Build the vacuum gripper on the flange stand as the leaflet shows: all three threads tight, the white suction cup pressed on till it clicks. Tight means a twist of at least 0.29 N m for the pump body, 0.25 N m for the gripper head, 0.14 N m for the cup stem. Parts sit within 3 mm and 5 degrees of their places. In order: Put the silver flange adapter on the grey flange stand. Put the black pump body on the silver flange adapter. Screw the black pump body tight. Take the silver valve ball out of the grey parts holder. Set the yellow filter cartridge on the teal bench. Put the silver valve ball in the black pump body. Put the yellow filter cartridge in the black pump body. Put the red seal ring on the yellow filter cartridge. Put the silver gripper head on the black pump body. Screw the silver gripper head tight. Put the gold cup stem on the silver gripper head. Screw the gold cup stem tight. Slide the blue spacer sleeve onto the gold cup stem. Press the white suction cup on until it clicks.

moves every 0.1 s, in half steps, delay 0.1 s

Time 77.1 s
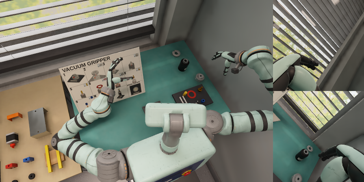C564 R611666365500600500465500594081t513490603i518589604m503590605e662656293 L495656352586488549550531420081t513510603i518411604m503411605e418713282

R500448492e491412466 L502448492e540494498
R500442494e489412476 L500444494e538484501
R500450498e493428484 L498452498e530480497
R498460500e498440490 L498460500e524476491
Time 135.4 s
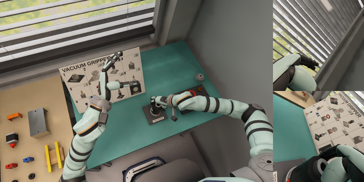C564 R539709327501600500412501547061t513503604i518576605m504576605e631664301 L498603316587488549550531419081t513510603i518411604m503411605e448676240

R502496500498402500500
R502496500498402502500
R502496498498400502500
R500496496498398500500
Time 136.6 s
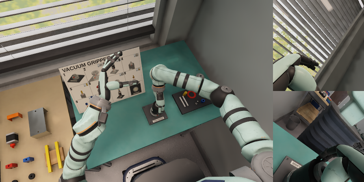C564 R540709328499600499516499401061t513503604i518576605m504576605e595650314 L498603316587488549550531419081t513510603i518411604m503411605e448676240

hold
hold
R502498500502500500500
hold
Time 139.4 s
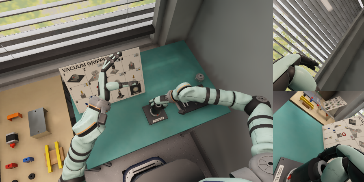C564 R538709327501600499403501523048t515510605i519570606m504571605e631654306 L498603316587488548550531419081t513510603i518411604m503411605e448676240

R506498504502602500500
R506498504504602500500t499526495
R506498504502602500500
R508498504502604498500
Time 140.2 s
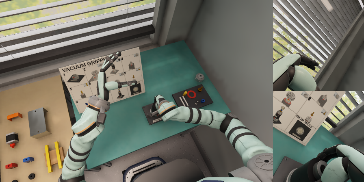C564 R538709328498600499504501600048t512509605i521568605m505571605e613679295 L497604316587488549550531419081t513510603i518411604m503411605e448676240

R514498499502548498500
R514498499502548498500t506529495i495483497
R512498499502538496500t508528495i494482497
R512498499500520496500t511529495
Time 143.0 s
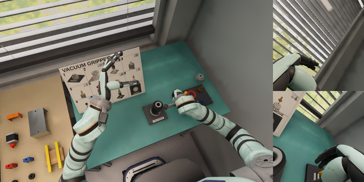C564 R562702334500600500511500599036t513515605i518565606m503562605e620685285 L498603316587488548550531419081t513510603i518411604m503411605e448676240

R583526518498462502500t500503500i500493500m500494500
R583528518500462500500t500503500i500495500
R581532520500462500500t500502499i500496499m500498499
R581536520500464502500t501511497i500492497m500497498
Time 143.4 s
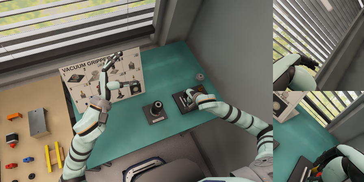C564 R580709338501600500482500598022t513521605i518555606m503555605e648671281 L498603316587488548550531419081t513510603i518411604m503411605e448676240

R581540520500464502500t500501500i500499500m500499500
R577542518500462502500t500505499i500497499m500497500
R573542517500464502500t501509497i499494498m500496499
R561538515502470500500t500498501i500503501m500501501
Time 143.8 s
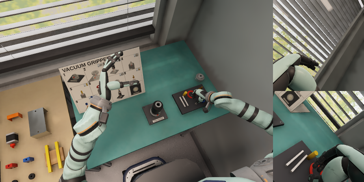C564 R597718342500600499454501589012t513527603i518551604m503553605e661659274 L499603316587488548550531419081t513510603i518411604m503411605e448676240

R543530510502476500500m500503501
R522514505
Ri500502500
hold
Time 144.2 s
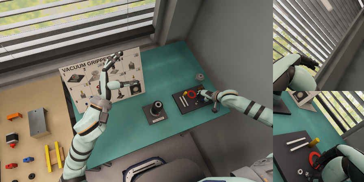C564 R606724344500600500443500582017t513525604i518554606m503555605e664653274 L499603316587488549550531419081t513510603i518411604m503411605e448676240

Rt500499500
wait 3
R498498496
hold
R498496498
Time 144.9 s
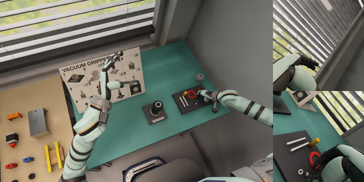C564 R605724344500600500443500582018t513524604i518554605m503555605e664653274 L499603316587488549550531419081t513510603i518411604m503411605e448676240

hold
hold
R496514498502498500500
R494530498
R498530498500498498500
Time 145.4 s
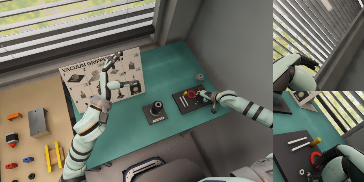C564 R605727344499600500442499582018t513524604i518554605m503555605e664655274 L499603316587488549550531419081t513510603i518411604m503411605e448676240

R498524496
R498512498
hold
hold
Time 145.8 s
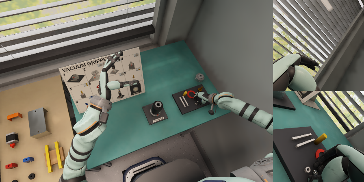C564 R605732344500600500441500581018t513524604i518554605m503555605e662658274 L498603316587488549550531419081t513510603i518411604m503411605e448676240

hold
R500498498
hold
hold
R500500498
Rt499500500
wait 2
Rt500505500i500496500m500495500
hold
Ri500495500m500495500
R500500498t500505500i500495500m500495500
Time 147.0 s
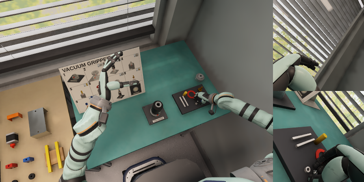C564 R605732344500600500441500581013t513526605i518552605m503551605e662658274 L498603316587488548550531419081t513510603i518411604m503411605e448676240

Rt500506500i500495500m500495500
Ri500495500m500495500
Rt500502499i500494500m500498500
Rt500506498i500498499m500499499
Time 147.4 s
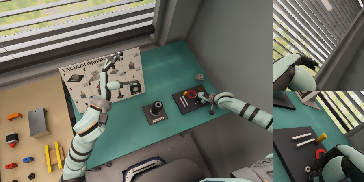C564 R605731344500600500441500581007t513528606i518547606m503547606e662658274 L498603316587488548550531419081t513510603i518411604m503411605e448676240

Rt500511497i500496498m501498499
Rt501512496i499496497m501497498
hold
Rt501511497
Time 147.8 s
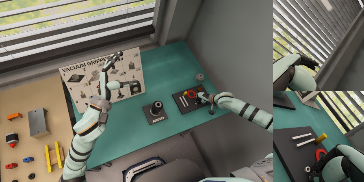C564 R605732344500600500441500581004t513528605i518544606m504546606e662658274 L498603316587488549550531419081t513510603i518411604m503411605e448676240

Ri500496498m500496498
hold
R496484496
R490458494
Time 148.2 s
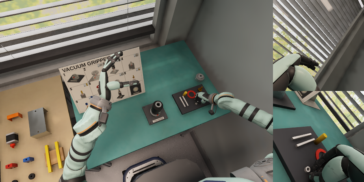C564 R605732344500600500441500581004t513530605i518546605m503547605e662658274 L498603316587488549550531419081t513510603i518411604m503411605e448676240

R474434491t500507498
R455418486t500506498i499496498
R439416481t500507498
R427424479t500509497
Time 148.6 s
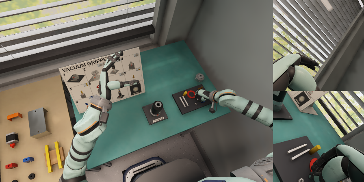C564 R599719343500600500442500581004t513530605i518546605m503547606e664653276 L499603316587488549550531419081t513510603i518411604m503411605e448676240

R419434478
R413444476
R407454472i500495498
R405460472
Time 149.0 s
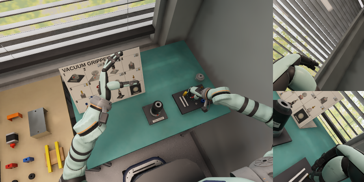C564 R582705339501600500442500581004t513530605i517546605m503547605e659654282 L498603316587488549550531419081t513510603i518411604m503411605e448676240

R403466472
R401474471
R401484471
R401492471
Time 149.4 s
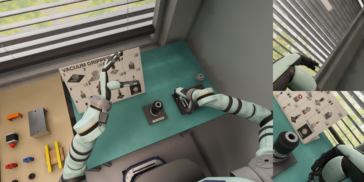C564 R560698333501600500442500581004t513530605i518545605m503547605e644661293 L498603316587488549550531419081t513510603i518411604m503411605e448676240

R411498474
R433500479
R461500486t500507498i499497499
R486498491t500506498
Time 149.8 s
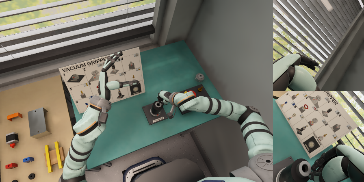C564 R541698329501600500442500581004t513530605i518545605m503547605e627668300 L498603316587488549550531419081t513510603i518411604m503411605e448676240

hold
hold
hold
hold
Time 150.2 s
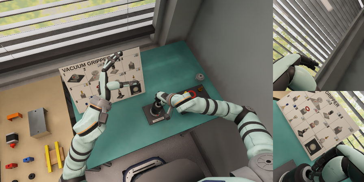C564 R539698328500600500442500581004t513530605i517546605m503547605e625669300 L498603316587488548550531419081t513510603i518411604m503411605e448676240

R496508496
R494516494502500502500
hold
R500500498500500500500
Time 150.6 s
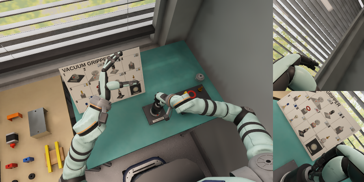C564 R538700327500600501441499581004t513530605i517546605m503547605e625670299 L498603316587488549550531419081t513510603i518411604m503411605e448676240

hold
hold
R502498498500502500500t499505499i500498500m500497499
R502498498500504500500t500502500i500499500m500499500
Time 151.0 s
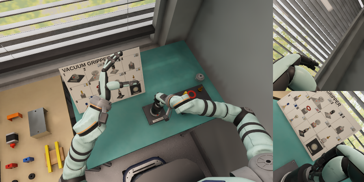C564 R538700327500600501441499581004t513530605i517546605m503547605e624670299 L498603316587488549550531419081t513510603i518411604m503411605e448676240

R500496498t500499500i500501500m500501500
R504492500t500499500m500501500
R520486509504494498500t500498500i500502500m500502500
R541482522510488496500t500498500i500503500m500502500
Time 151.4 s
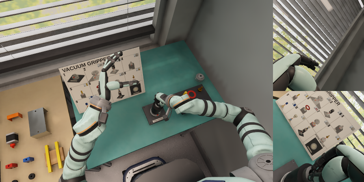C564 R538700328500600501443499582007t513528605i518547605m503548606e624670299 L498603316587488549550531419081t513510603i518411604m503411605e448676240

R566492535514480493500t500495500i500506500m500507500
R582506546516474491500t500491499i500511500m500511499
R588516550518474489500i500510500
R586522550518474489500
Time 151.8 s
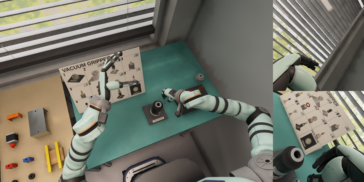C564 R552699336504599510431496573018t513523605i518553605m503555606e638663297 L498603316587488548550531419081t513510603i518411604m503411605e448676240

R584530548517474487500
R582534546517474485500
R578540544515474485500
R574546541515476485500
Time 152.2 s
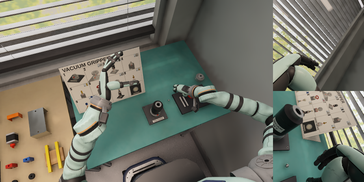C564 R571706347511596525418495556029t513519604i518560605m503560605e651655291 L498603316587488548550531419081t513510603i518411604m503411605e448676240

R558540533513480487500
R541532522510486490500
R520516509504492494500
hold
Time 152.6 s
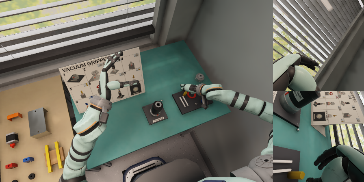C564 R585716355515592535410498543029t513518604i518560605m503561605e655652289 L499603316587488549550531419081t513510603i518411604m503411605e448676240

hold
hold
hold
hold
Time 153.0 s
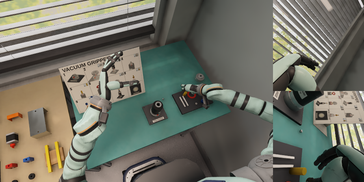C564 R586716355516592536409499541029t513518604i518560605m503561605e655651289 L498603316587488548550531419081t513510603i518411604m503411605e448676240

R498496496
hold
hold
hold
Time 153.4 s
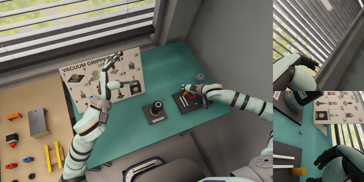C564 R585716355516592536409499542029t513518604i518560605m503561605e655651289 L499603316587488549550531419081t513510603i518411604m503411605e448676240

R498514496
R500530494500500498500
R500532494
R500526496
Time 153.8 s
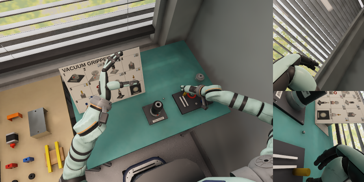C564 R585720355516592535409500542029t513518604i518560605m503561605e654654289 L498603316587488549550531419081t513510603i518411604m503411605e448676240

R498514496
hold
R500496498
hold
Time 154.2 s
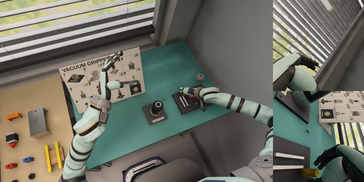C564 R585724355516592536409500541029t513518604i518560605m503561605e653656288 L498603316587488549550531419081t513510603i518411604m503411605e448676240

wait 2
R500496498t500505500i500495500m500495500
Rt500510500i500490500m500490500
R500496498t500503500i500498500m500499500
Ri500499500m500499500
Rt500502500i500497500m500496500
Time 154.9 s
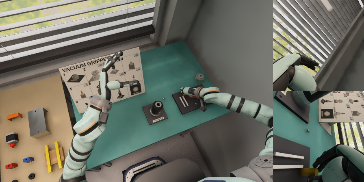C564 R585724355516592536409500542018t513524604i518554605m503555605e653656288 L498603316587488549550531419081t513510603i518411604m503411605e448676240

Rm500495500
Rm500496500
R500492498t499500500i500499500m501500500
R496470494500496500500t500503499i500497499m501499499
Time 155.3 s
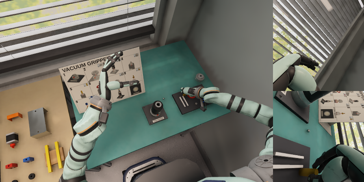C564 R585724355516592536409500542013t513526604i518551605m503551605e653656288 L498603316587488549550531419081t513510603i518411604m503411605e448676240

R488442491500490500500t500505499i500496499m500498499
R473422483500484500500t500504499i500497499
R461412474498480500500t500504499i500497499
R446416464498476500500t500505499i500496499
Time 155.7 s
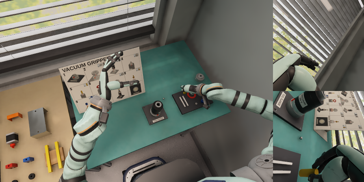C564 R581711352513592537406500533011t513527604i518550605m503550605e655649290 L499603316587488548550531419081t513510603i518411604m503411605e448676240

R436424459498476502500t501506498
R428434455500478502500t501507498i499495498m500498499
R422444452500478500500t501508498
R418454448500476500500i499494498m501497499
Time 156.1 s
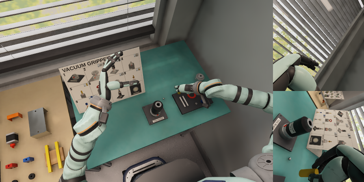C564 R567695344506592538401500516010t513527604i518550605m503550605e653642295 L498603316587488549550531419081t513510603i518411604m503411605e448676240

R415466446500476500500t501509498
R413480446500478500500
R418488448500478502500i500493498m500497499
R432496455500482502500
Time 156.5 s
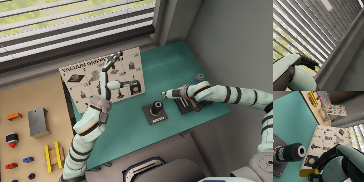C564 R547690333500592539400500499010t513528604i517550605m504550605e643644303 L498603316587488549550531419081t513510603i518411604m503411605e448676240

R452500468502488500500
R477500481
R494498492500498502500
hold
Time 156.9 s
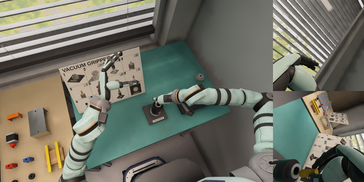C564 R538690327497592540400500491010t513528604i518549605m504550605e635648306 L498603316587488549550531419081t513510603i518411604m503411605e448676240

hold
hold
hold
R500496500
R502496500t500508497i500495498
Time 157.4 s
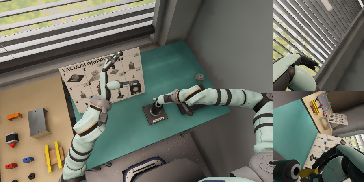C564 R538690327496592540400500491010t513528604i518549605m504550605e635648306 L498603316587488549550531419081t513510603i518411604m503411605e448676240

hold
hold
R500498498
hold
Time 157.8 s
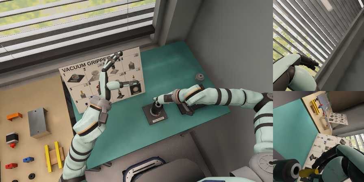C564 R539690328496592540400500491010t513527604i518549605m504550605e636648306 L498603316587488549550531419081t513510603i518411604m503411605e448676240

R500504496496500500500
R500516494490500502500
R500526494490500502500
R500528494
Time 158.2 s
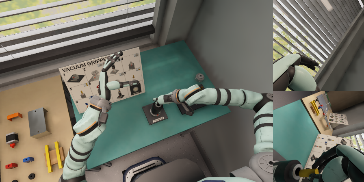C564 R538692327495593536400498491010t513527604i518549605m504550605e636649306 L498603316587488549550531419081t513510603i518411604m503411605e448676240

R500528496498500500500
R500528498
R500520498
R500508498t501509498i499494498m500496499
